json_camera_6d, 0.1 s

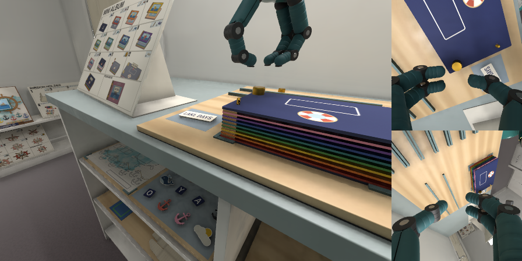R 449 -210 168, -59 70 41, -68 -15 -72, 27, tips 0 -23 145, 12 22 146, -12 21 146. L 106 -103 261, 1 91 42, -93 16 -34, 30, tips 0 24 130, 12 -24 131, -12 -23 131. Base. Head 13 25. Camera 897, 0 -91 -42
{"right": {"position": [0.449, -0.210, 0.168], "rotation": [0.437, 0.702, -0.562, -0.677, -0.155, -0.719], "gripper": 0.027, "thumb": [0.000, -0.023, 0.145], "index": [0.012, 0.022, 0.146], "middle": [-0.012, 0.021, 0.146]}, "left": {"position": [0.106, -0.103, 0.261], "rotation": [0.378, 0.387, -0.841, -0.926, 0.165, -0.340], "gripper": 0.030, "thumb": [0.000, 0.024, 0.130], "index": [0.012, -0.024, 0.131], "middle": [-0.012, -0.023, 0.131]}, "base": [0.000, 0.000, 0.000], "head": [0.232, 0.434]}

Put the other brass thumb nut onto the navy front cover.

{"right": {"position": [0.449, -0.210, 0.168], "rotation": [0.437, 0.702, -0.562, -0.677, -0.155, -0.719], "gripper": 0.027, "thumb": [0.000, -0.023, 0.145], "index": [0.012, 0.022, 0.146], "middle": [-0.012, 0.022, 0.146]}, "left": {"position": [0.106, -0.102, 0.261], "rotation": [0.377, 0.387, -0.841, -0.926, 0.164, -0.340], "gripper": 0.030, "thumb": [0.000, 0.024, 0.130], "index": [0.012, -0.024, 0.131], "middle": [-0.012, -0.024, 0.131]}, "base": [0.000, 0.000, -0.007], "head": [0.232, 0.434]}
